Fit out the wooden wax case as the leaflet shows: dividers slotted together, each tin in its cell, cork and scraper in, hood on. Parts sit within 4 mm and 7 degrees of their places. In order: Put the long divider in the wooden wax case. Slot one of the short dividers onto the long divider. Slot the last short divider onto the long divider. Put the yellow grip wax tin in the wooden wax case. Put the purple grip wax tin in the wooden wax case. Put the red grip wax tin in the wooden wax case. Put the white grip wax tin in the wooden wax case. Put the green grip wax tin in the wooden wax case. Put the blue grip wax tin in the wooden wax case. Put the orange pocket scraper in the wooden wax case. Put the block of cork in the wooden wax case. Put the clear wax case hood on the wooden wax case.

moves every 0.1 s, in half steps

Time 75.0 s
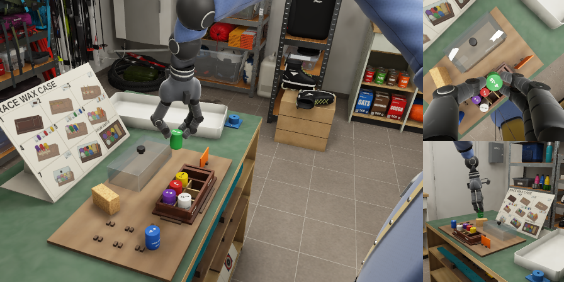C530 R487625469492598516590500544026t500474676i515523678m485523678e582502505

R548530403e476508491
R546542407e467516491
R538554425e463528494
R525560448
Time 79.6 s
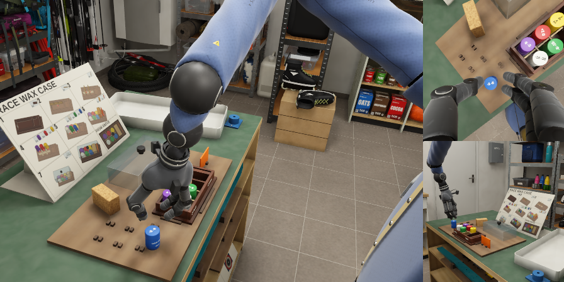C530 R479647410479596518587510547037t500469677i515529678m485528678e543511476

R486516478494498475500
R494510488498500486500
hold
R502498496500500500500
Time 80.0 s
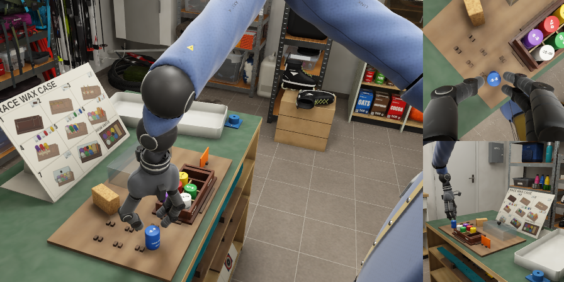C530 R477649407491598516588500547037t500469677i515529678m485528678e539514472

hold
hold
hold
R501500498
R501500498
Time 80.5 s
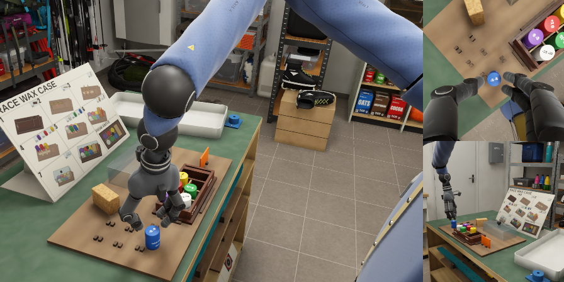C530 R477649407491598515588501548037t500469677i515529678m485528678e539514472

hold
hold
R499516497t500498500i500503500m500503500
R500534496
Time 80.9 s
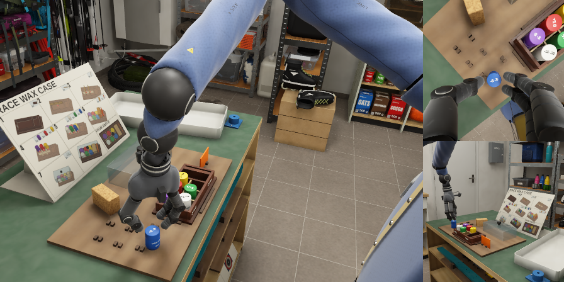C530 R477652407491598515588501548039t500469677i515530678m485530678e539515472

R503538495
R503528495500500500500
R503514495
hold
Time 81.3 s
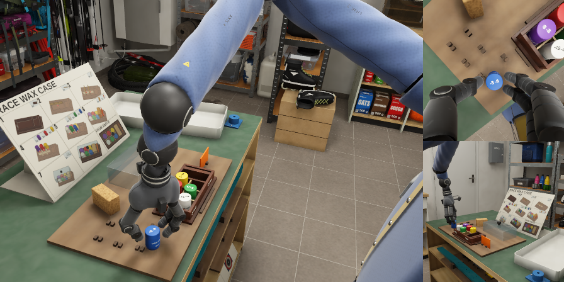C530 R478657407491598515588501548041t500468677i515532678m485531678e536520472

hold
hold
R499496497t500505500i500495500m500495500
R498496499t500506500
R498496499t500506500i500495500m500495500
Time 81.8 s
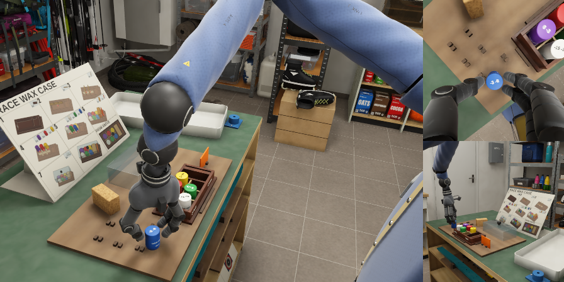C530 R477657407491598515588501548035t500471677i515529678m485528678e536520472

Rt500506500i500494500m500495500
Rt500506500i500495500m500495500
R501494498t500501500i500498500m500495500
R501476498t500504498i500497499m500498499
